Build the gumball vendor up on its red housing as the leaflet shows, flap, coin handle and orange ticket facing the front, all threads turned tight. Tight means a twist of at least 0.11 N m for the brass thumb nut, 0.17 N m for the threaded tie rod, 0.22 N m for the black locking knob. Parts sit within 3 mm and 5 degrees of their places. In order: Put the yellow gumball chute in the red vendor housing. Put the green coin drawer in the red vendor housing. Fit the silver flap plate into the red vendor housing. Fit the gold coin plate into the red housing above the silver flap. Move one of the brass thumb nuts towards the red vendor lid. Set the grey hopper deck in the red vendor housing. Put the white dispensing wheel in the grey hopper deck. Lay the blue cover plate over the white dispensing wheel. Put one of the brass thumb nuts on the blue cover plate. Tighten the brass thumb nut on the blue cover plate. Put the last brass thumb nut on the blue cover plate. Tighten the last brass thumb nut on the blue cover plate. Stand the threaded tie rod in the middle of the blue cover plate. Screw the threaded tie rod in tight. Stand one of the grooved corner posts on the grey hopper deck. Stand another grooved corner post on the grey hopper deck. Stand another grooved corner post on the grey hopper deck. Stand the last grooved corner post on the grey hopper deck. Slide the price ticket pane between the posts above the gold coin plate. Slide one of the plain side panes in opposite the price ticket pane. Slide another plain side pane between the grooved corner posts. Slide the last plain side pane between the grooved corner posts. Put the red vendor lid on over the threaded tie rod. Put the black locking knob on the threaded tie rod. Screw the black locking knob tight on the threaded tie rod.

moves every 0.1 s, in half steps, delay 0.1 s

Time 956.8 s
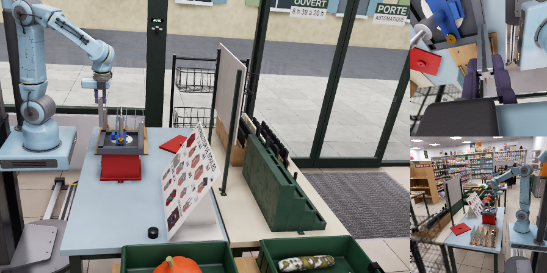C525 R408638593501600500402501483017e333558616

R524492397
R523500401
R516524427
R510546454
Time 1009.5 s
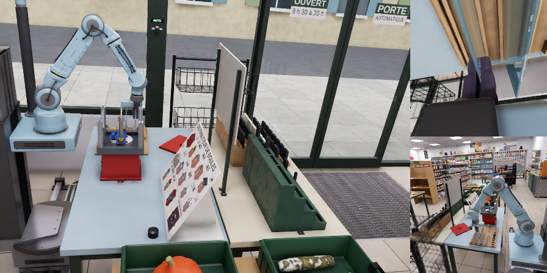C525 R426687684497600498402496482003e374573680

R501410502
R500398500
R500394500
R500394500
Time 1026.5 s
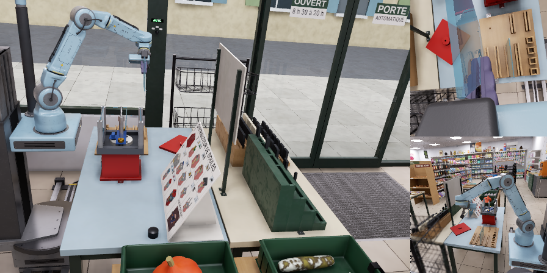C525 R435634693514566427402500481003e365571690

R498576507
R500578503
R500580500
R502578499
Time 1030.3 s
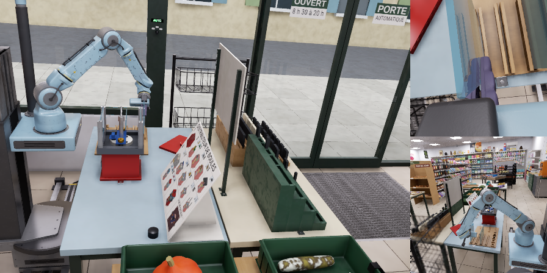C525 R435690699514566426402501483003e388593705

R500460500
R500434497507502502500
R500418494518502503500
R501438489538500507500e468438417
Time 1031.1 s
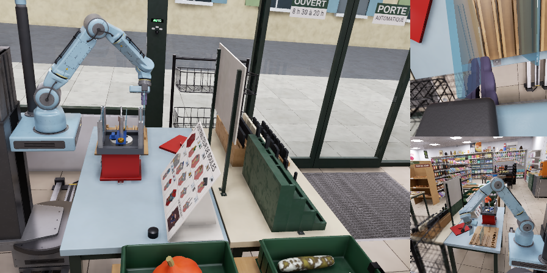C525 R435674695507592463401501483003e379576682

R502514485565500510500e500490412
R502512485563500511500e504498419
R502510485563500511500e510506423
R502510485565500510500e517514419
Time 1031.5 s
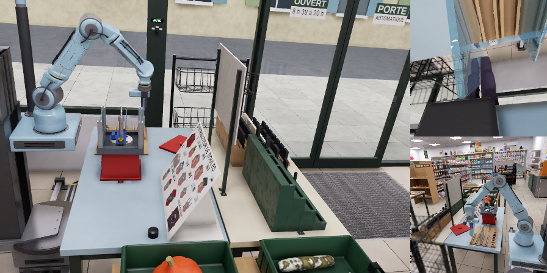C525 R436677692498599514401500484003e379574660

R504508483567500510500e523524414
R504514483565500510500e532538406
R504522486558500508500e540552399
R502530490541500507500
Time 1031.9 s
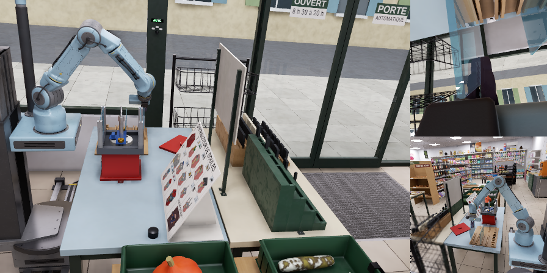C525 R436680688492582556401501484003e385581640

R500534494518500503500
R498528501
hold
hold
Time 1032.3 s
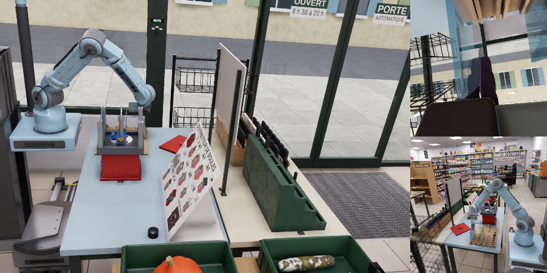C525 R436685688491577563401501484003e389586635

hold
R502502499501500502500
R500504497
R499506496501498502500
R500508497
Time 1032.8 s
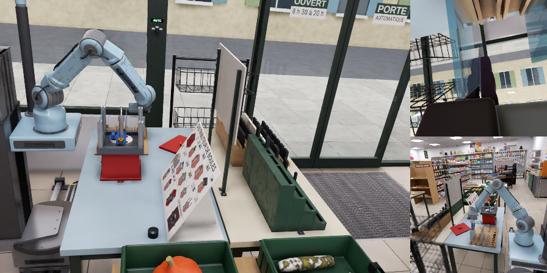C525 R436686687490577563401501484003e390587634

R502510499
R500510500
R498510501
R500510500
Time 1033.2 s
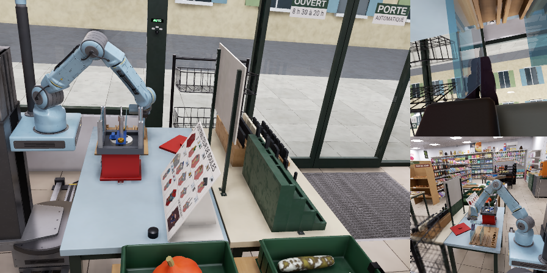C525 R436688687489577563401500483003e391588634

R500510500
R500508500
R500508500
hold
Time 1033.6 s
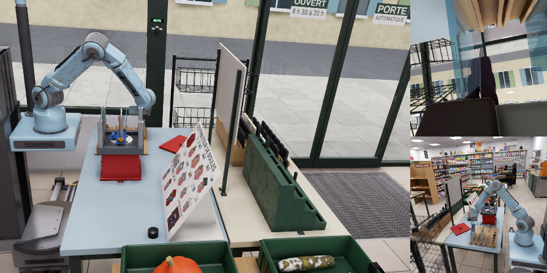C525 R436690687489577563401500483003e392590634

hold
R500500500
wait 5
R500500497500500500510
R500500497500500500506
hold
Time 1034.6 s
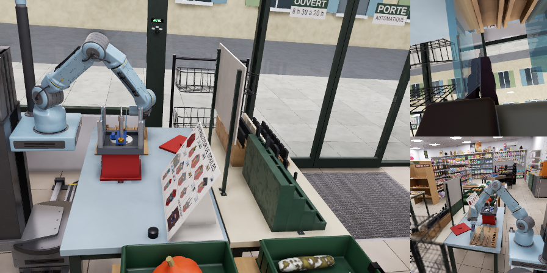C525 R436690687489577563401500483008e392590633

hold
R502496499
R505490493
R506480489500502500500
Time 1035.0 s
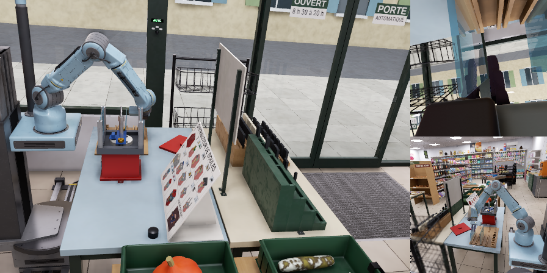C525 R437690687489577563401500483012e392590633

R505470490
R503462495490500498500
R503464500475500495500
R500474506458500494500
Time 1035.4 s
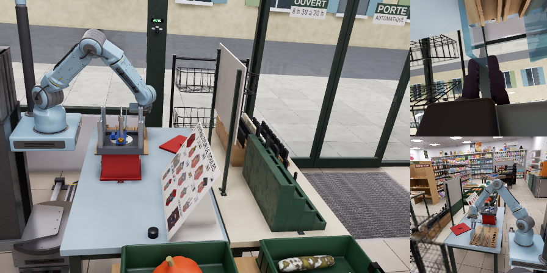C525 R438683685491580559401500484012e386583639

R498490504444498490500e471458589
R498498504438498490504e476468585
R500500503440500489500
R503498503450500491500e484486583
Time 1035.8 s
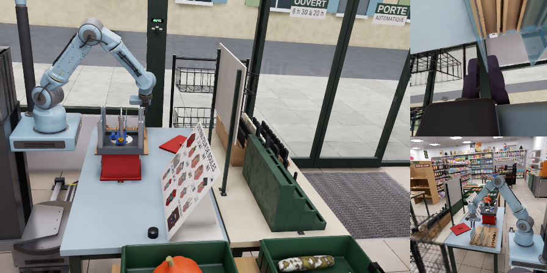C525 R438680686496597523402500483015e381575658

R503498503462500493500
R502498499478502496500
R500500500490500498500
R500500500
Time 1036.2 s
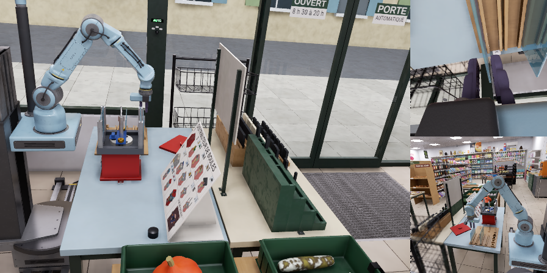C525 R438680686501600500401501483016e379574667

hold
hold
hold
R497514500502500499500
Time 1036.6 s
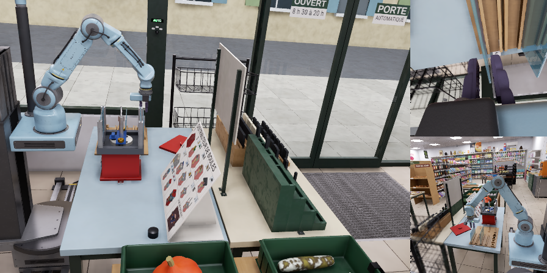C525 R438680686501600499402501483016e379574667

R494528500500500497500
R496538498500500497500
R500540500
R499532498
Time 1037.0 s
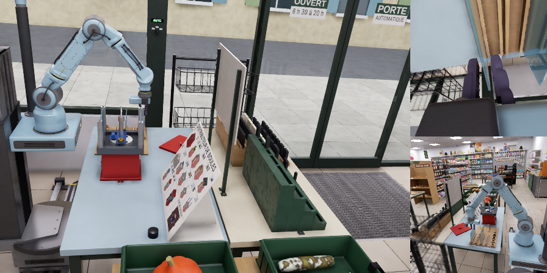C525 R437686686502600500402502483016e383577668

R496518498
R494506500
hold
hold
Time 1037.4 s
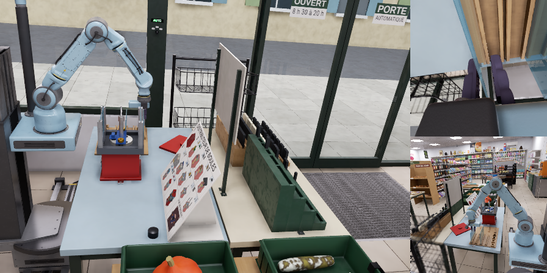C525 R437689686503600500402502482016e384577668

R502500499500500500484
hold
hold
hold
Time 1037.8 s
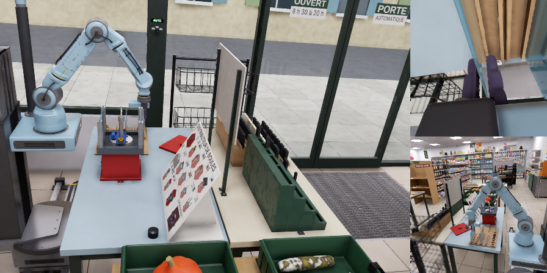C525 R437689686502600500402502482004e384578668

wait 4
R501500502
hold
hold
R501482502
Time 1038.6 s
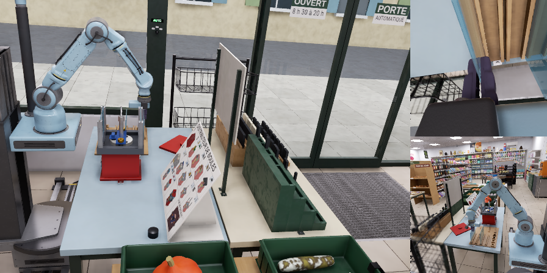C525 R437689686502600500402502483003e384578668

R501460502
R500430500
R500410500
R500396500
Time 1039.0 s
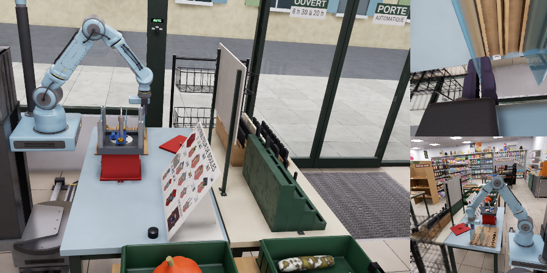C525 R437679686503600500402503483003e376572667

R500394500e447470488
R500392500
R500390497
R499394490500496500500
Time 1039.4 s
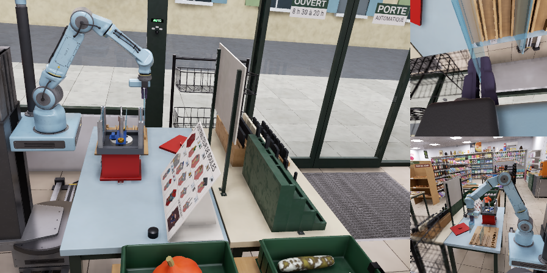C525 R437658686503600500402503483003e367567666

R499398474500490500500
R498408452500482500500
R498420433500474500500
R496442419500468500500
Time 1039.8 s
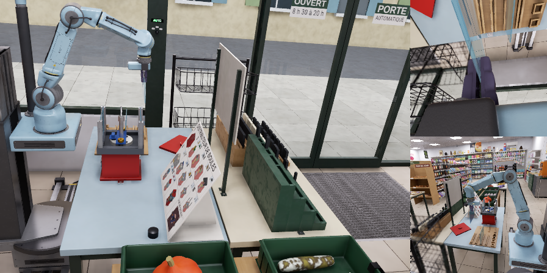C525 R436634678503600500404503473003e356563663

R495460412500464500500
R494472407498462501500
R495476406498464501500
R495478403500464500500
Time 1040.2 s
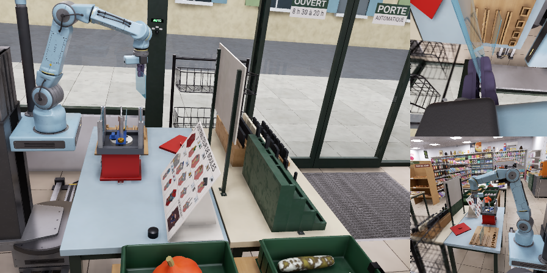C525 R435625659502600500415502448003e353562658

R495478406500462500500
R494478407498462501500
R494478405498462501500
R494478405500462500500
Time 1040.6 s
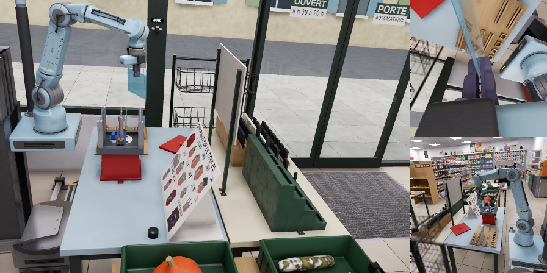C525 R434620638501600500432501426003e353563653

R494478407499462498500
R494478407499464498500
R494478405500464500500
R494478405500462500500e517514453
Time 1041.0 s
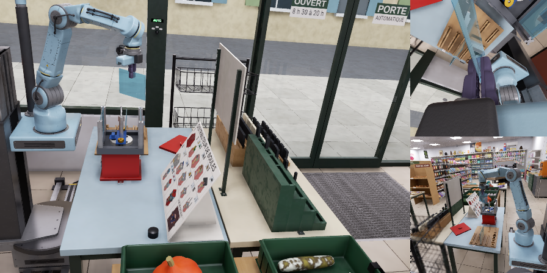C525 R432615618501600501455501410003e356564646

R495478406500462500500
R494476405500462500500
R494478405498462501500
R492478406497462500500
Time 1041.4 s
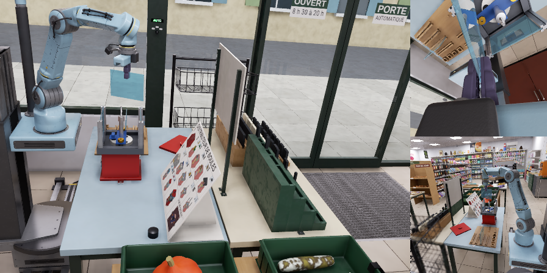C525 R431611599500600501479501402003e359567637

R494482407499462498500
R495494406500464500500
R499516413500468500500
R503548442500480500500
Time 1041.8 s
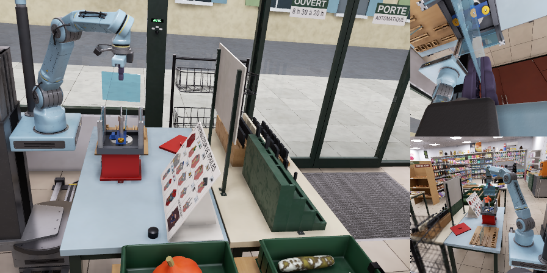C525 R429607579499600500507500400003e365574625

R505572475500492500500
R505566496
R501542502
R500518503
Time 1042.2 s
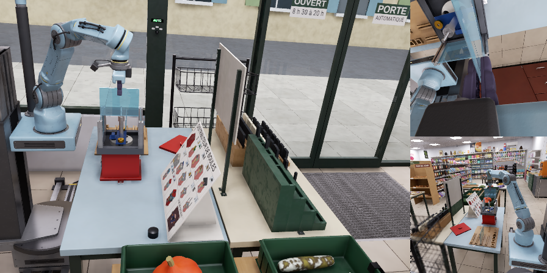C525 R430620571499600501517501401003e366577620

hold
R500500500
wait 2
R502500499
R503502500497498500500
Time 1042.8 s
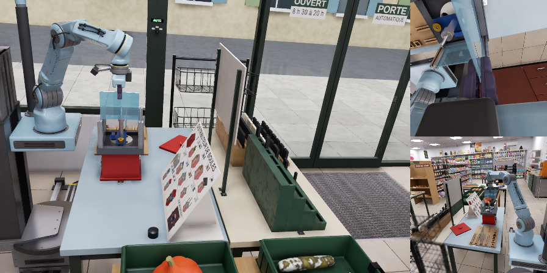C525 R430623571499600500517500401003e366577620

R503504500
R503502500499498498500
R502502499499500498500
hold
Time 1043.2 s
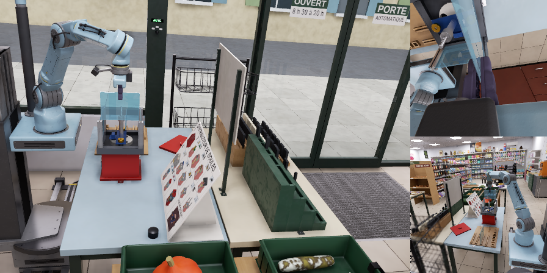C525 R431623571500600499518499402003e366577621

hold
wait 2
R500502500
R500506500
R500506500
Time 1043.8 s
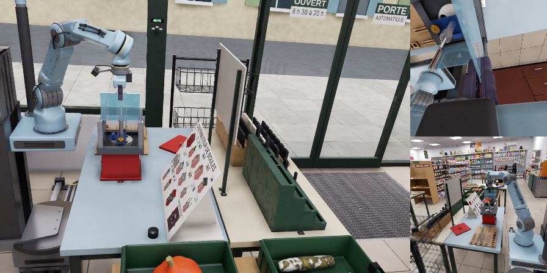C525 R431624571500600499517499402003e366577621

R500506500
R500506500
R500508500
R500508500
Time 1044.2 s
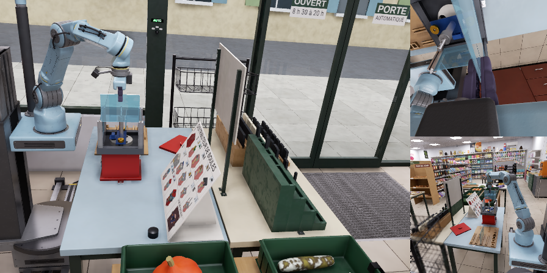C525 R431625571500600499518499402003e366577621

R500506500
hold
hold
hold
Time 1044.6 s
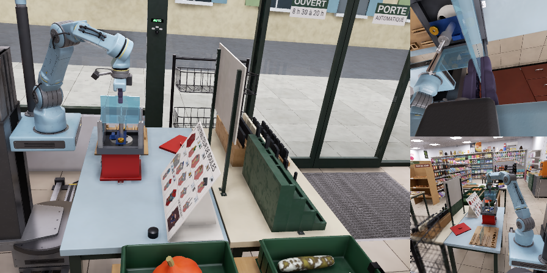C525 R431626571500600499517499402003e366577621

R500516500
R500534500
R500546500
R500550500
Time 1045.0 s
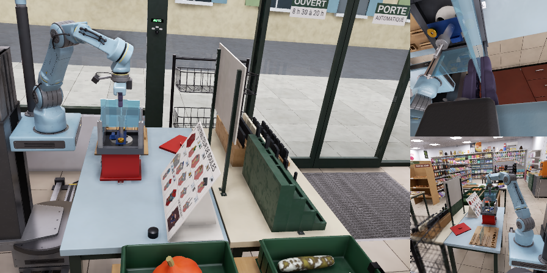C525 R431633571500600499517499402003e366577620

R500554500e497504487
R500554500
R499552498
R500552500
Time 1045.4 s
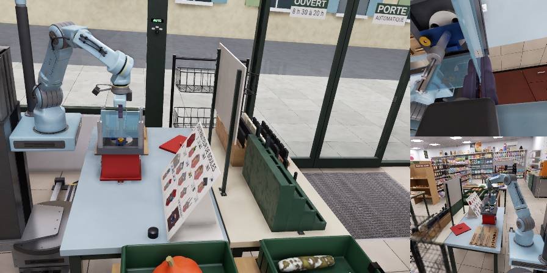C525 R431645571500600499518499402003e366578618

R500542500
R500532500
R499518498500498500500
R499510498
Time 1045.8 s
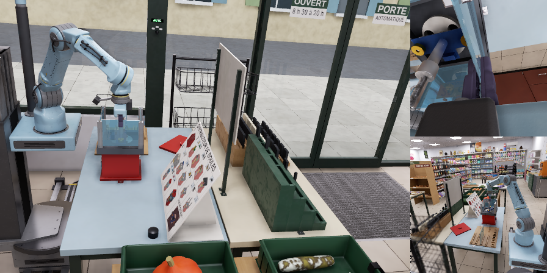C525 R431652571500600499518499402003e366579617

R500504500
hold
hold
hold
R500500500500500500510
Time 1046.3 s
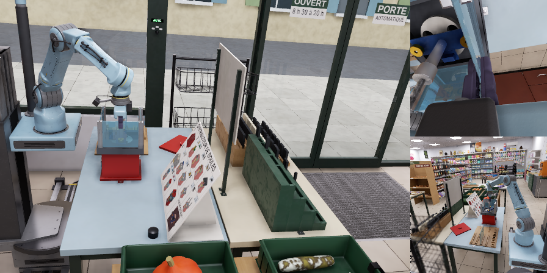C525 R431652571500600499518499402003e367579617

R500500500500500500506
hold
hold
R500492500
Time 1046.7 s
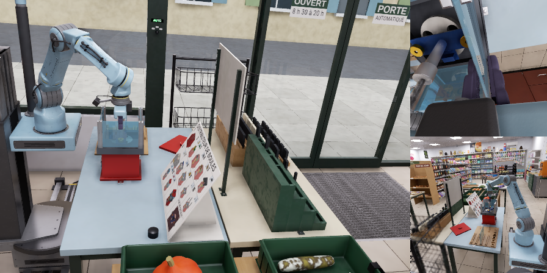C525 R431652571500600499518499402012e367579617

R500476503
R498452504
R498424504
R498408513500504500500
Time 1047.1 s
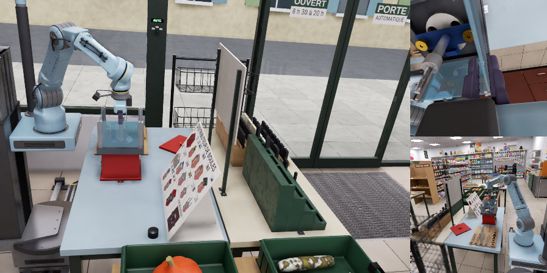C525 R431642571500600499518499402012e365577619

R495408531500512500500
R493434553500522500500
R490476577500532500500
R489510591500538503504
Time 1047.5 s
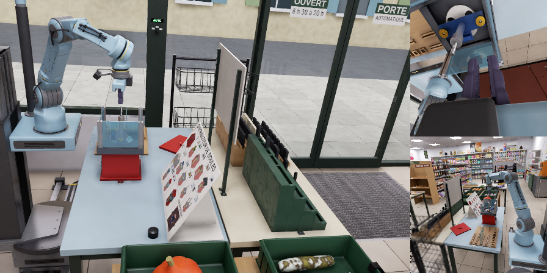C525 R429629582500600499502499400012e361571628

R486528594500538503500
R488536593500538500500
R488538593500538500500
R486538594498538501500
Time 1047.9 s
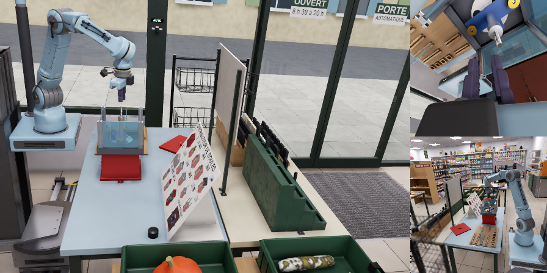C525 R427636603500600498473498404016e356565640

R487538591498538501500
R486540594500538500500
R488538593500538500500
R488538593501538502500
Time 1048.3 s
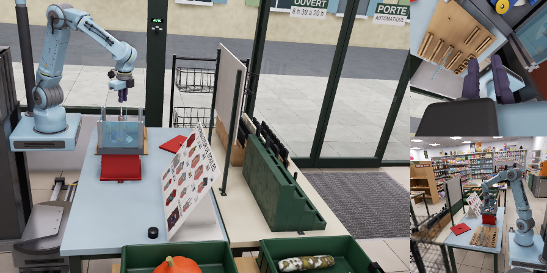C525 R424645623499600498447498415016e352563649

R488538593500538503500
R488538593498538501500
R487538591500538500500
R487538591500538500500
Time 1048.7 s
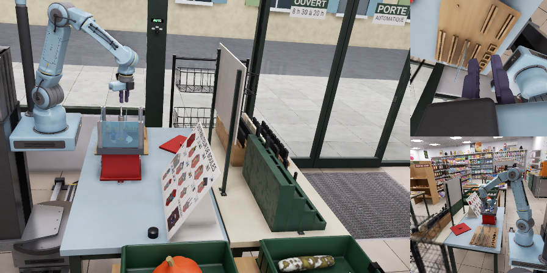C525 R421652641498600498428497431016e352562654

R488538593500538500500
R488538593498538501500
R488538593498538501500e517504517
R488540593500538500500
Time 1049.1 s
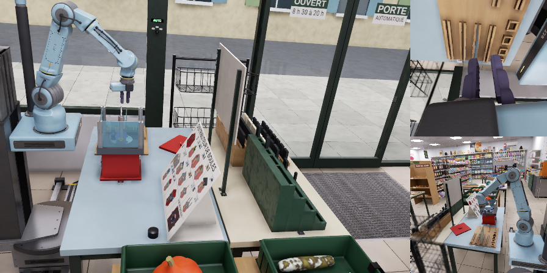C525 R419661662497600498411496455016e353562659

R485542590500538500500
R489550579500532500500
R493562556500524500500
R498560531500514500500
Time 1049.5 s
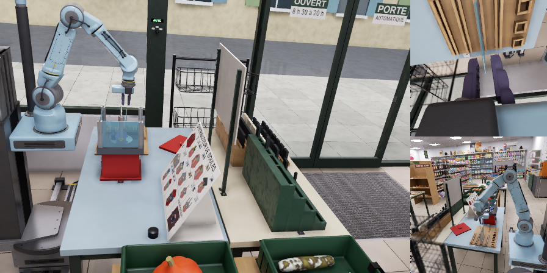C525 R416671680497600498402497478016e359564664

R498548513
R500530503
hold
hold
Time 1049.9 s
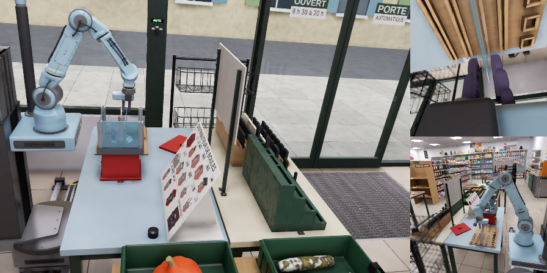C525 R416680683497600498402497482016e367567667

hold
hold
R499512498503502500500
R496526498
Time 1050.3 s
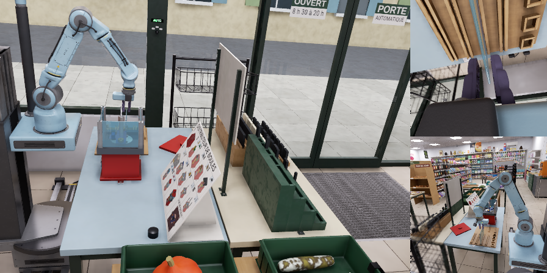C525 R416681683497600499402497483016e368567666

R497536500
R498538501
R497528500
R496518498
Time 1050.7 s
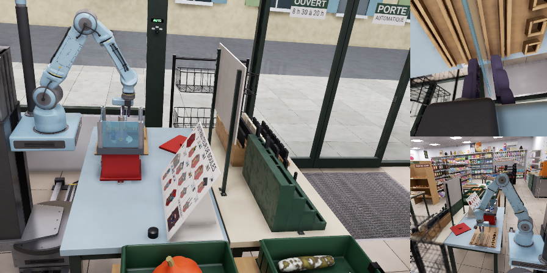C525 R415688683497600499402497483016e373570667

R496506498
hold
hold
R500500500500500500484
hold
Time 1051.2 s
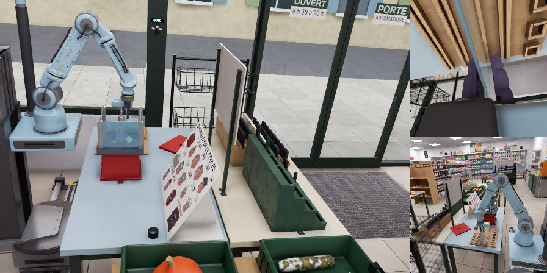C525 R415689682497600499402497483016e373570667

hold
hold
hold
hold
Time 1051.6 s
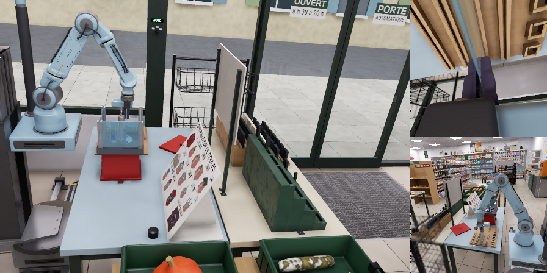C525 R415689682497600499402497483003e373570667

R500482500
R500462500
R500436500
R502416499
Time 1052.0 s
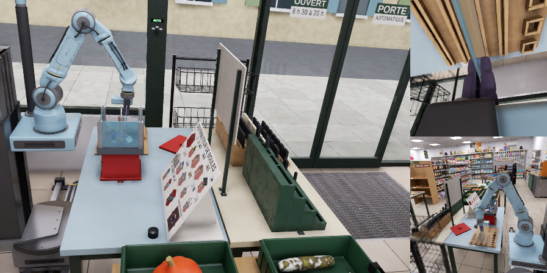C525 R415681682497600499402497483003e367567666

R500402494500504500500
R502398485500510500500
R503402470500518500500
R506408455499526498500
